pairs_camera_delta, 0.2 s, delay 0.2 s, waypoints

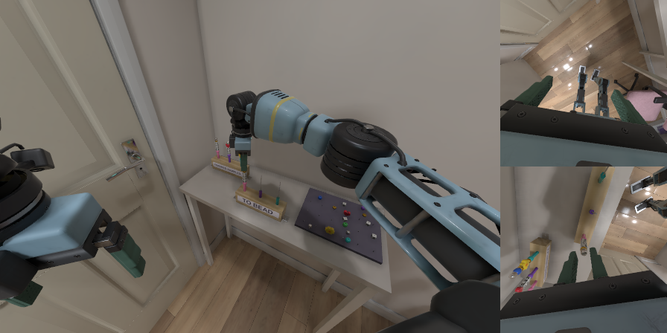R -21 -6 596, 0 80 60, -1 60 -80, 24. L -211 143 212, 0 80 60, 97 -15 21, 110. Base. Camera 1339, 0 -80 -60

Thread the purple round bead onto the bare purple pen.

R: position x=+60 y=-10 z=-20 rotation rx=+0.0 ry=-0.1 rz=-0.1 | L: position x=+0 y=+0 z=+0 | base forward=+0 left=+0 turn_left=+0.0
